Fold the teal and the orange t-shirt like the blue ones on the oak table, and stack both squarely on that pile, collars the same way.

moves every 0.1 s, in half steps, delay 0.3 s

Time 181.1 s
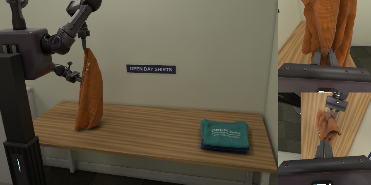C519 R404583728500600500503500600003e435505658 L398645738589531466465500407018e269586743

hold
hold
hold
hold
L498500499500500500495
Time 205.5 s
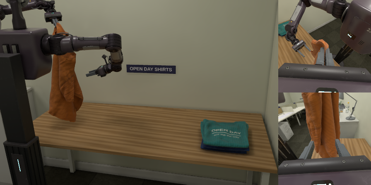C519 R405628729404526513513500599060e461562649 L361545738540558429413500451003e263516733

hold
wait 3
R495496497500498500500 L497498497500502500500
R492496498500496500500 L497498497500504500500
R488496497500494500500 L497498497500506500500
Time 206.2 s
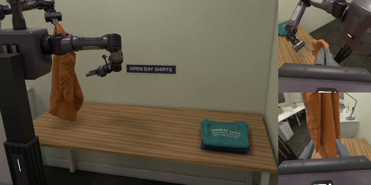C519 R405628729404526513513500599060e461562649 L361545738540558429413500451003e263516733

R486494496500492500497 L497498497500506500500
R486494496502490499500 L497498497500508500500
R485494496502490499500 L495498497500510500500
R483494495500490500500 L495500497500510500500
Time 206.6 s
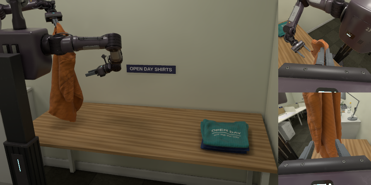C519 R403627729404525509510501600060e461561650 L361545738537558428411500454003e264516732

R483494495500490500500 L497498497501510498500
R485494496500490500500 L497498497501510498500
R485494496500490500500 L495498497500510500500
R483494495500490500500 L497498497500510500500
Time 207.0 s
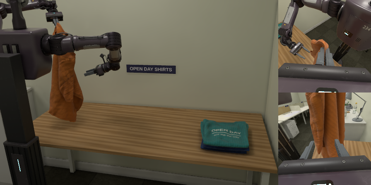C519 R400626729403526501501500600057e461560655 L361545738532558425408500461003e268513732

R483494495500490500497 L497498497500510500500
R485494496500488500500 L495498497500510500500
R485494496500488500496 L497500497500508500500
R483494495501490498500 L497500497500510500500
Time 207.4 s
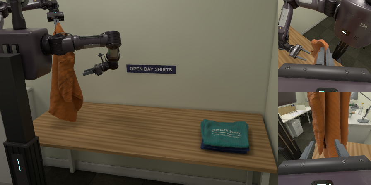C519 R397626728403525495494500600057e460559659 L361545738527559423406500467003e271512731

R483494495501490498500 L494498498500510500500
R485492496500490500500 L497498497500510500500
R485494496500490500500 L497498497500510500500
R485496496500490500500 L497498497500510500500
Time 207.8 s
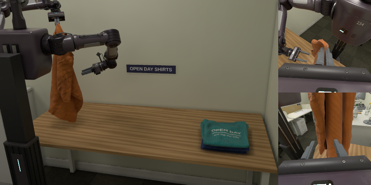C519 R394625728404526487486500599053e459557664 L361545738521559422403500474003e274511730

R485494496500490500497 L495498497500508500500
R485494496500490500500 L495498497500508500500
R484494498500492500500 L495498497500508500500
R488496497500494500500 L496498499500506500500
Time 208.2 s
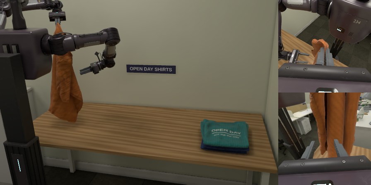C519 R392624727406525479478500598053e457556668 L361545738515559421402500481003e278511730

R493496496500494500500 L497498497500504500500
hold
L497500497
hold
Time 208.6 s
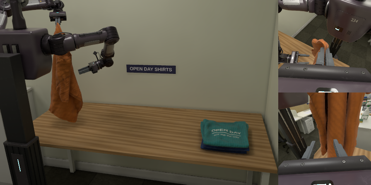C519 R389623727407525473472500596050e455554672 L361545738511559420401499486003e281510730

hold
hold
R496498499
hold
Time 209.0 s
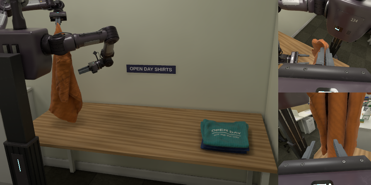C519 R389623727407525472472500596050e455554673 L361545738510559420401499487003e281510730

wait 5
R493500496
R488500493501496498495
R484500491500494500500
R478500490500492500491
R476502489500492500500
R474504489500490500489
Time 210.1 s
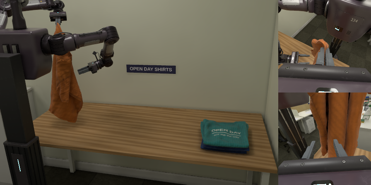C519 R388623727408526471470500596050e455554674 L361545738510559420401499487003e281510730

R474504489500492500500
R474504489501494498500
R475504487
R475504487500500500500
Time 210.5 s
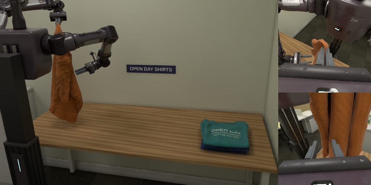C519 R384624725410525465464500593039e453554677 L361545738510559420401499487003e281510730

R474504489
R474504489
R474506489
R474506489
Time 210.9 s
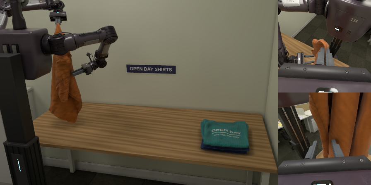C519 R379625723411526463462500592039e453555678 L361545738510559420401499487003e281510730

R476504489
R478504490
R484504491
R488502493
